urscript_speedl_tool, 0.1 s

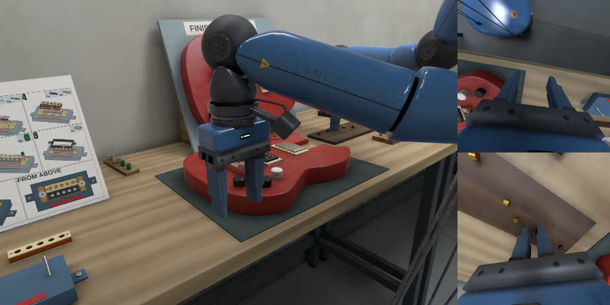R 344 314 1060, 0 100 0, -24 0 -97, 17. L 2 240 439, 0 100 0, -81 0 -58, 55. Base. Camera 340, -2 35 94, 100 5 0

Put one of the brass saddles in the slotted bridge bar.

speedl(in_tool([-0.001, -0.001, -0.006, 0.00, 0.00, 0.00]), a=5) # right
rq_move(240) # right
speedl(in_tool([0.000, 0.000, 0.000, 0.00, 0.00, 0.00]), a=5) # left
rq_move(105) # left
set_base([0.000, 0.000, 0.00])
